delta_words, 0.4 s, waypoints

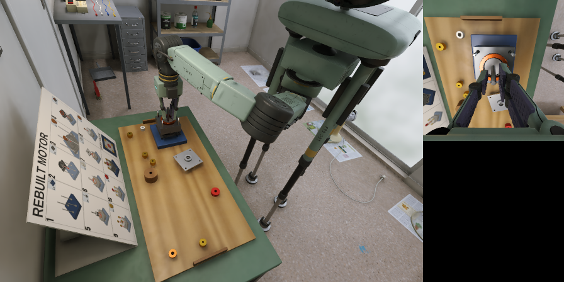R -91 516 654, 0 100 1, 91 0 42, 20. Base. Camera 646, 10 69 71, 99 -14 0

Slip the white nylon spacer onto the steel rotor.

R left 17 up 57 away 4 open 4 B500500500
